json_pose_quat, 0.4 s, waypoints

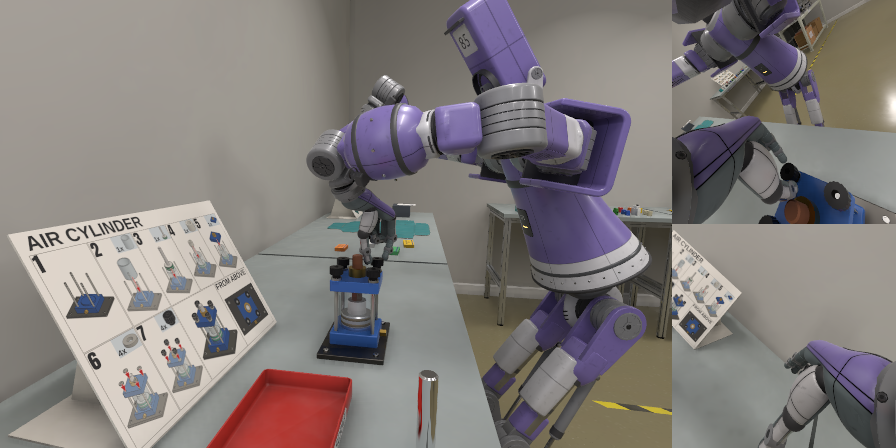R 496 -81 338, 0 0 -100, 100 0 0, 96, tips 15 -12 123, 21 106 124, 4 106 125, -13 107 122. L 442 257 167, 0 -1 -100, 77 63 -1, 17, tips 15 -25 124, 15 -69 125, 6 -44 74, -10 -40 66. Base. Camera 505 1025 350, 2 -99 -16, -100 -2 0
{"right": {"position": [0.496, -0.081, 0.338], "rotation": [0.001, 0.707, 0.707, 0.000], "gripper": 0.096, "thumb": [0.015, -0.012, 0.123], "index": [0.021, 0.106, 0.124], "middle": [0.004, 0.106, 0.125], "ring": [-0.013, 0.107, 0.122]}, "left": {"position": [0.442, 0.257, 0.167], "rotation": [0.003, 0.427, 0.904, -0.007], "gripper": 0.017, "thumb": [0.015, -0.025, 0.124], "index": [0.015, -0.069, 0.125], "middle": [0.006, -0.044, 0.074], "ring": [-0.010, -0.040, 0.066]}, "base": [0.000, 0.000, 0.000]}

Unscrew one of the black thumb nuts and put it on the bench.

{"right": {"rotation": [0.000, 0.707, 0.707, 0.000]}, "left": {"position": [0.442, 0.257, 0.162], "rotation": [-0.001, 0.710, 0.705, 0.000], "middle": [0.006, -0.044, 0.073]}}
